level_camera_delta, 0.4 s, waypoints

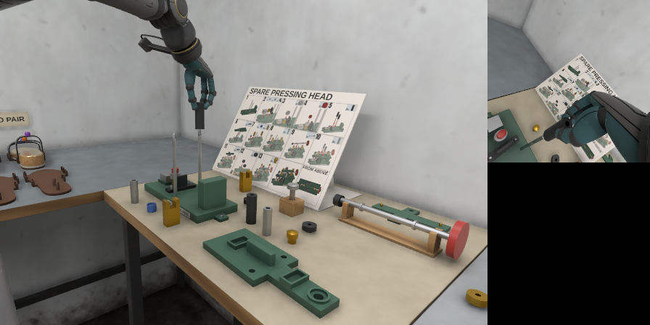R -102 66 771, -2 100 5, 57 -3 82, 14, tips 14 25 105, 17 54 106, 3 51 105. Base. Camera 1117, 1 25 97, 100 -3 0

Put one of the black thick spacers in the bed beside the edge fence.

R501509501501500501486t500510497i501495498m501496498 B500500500
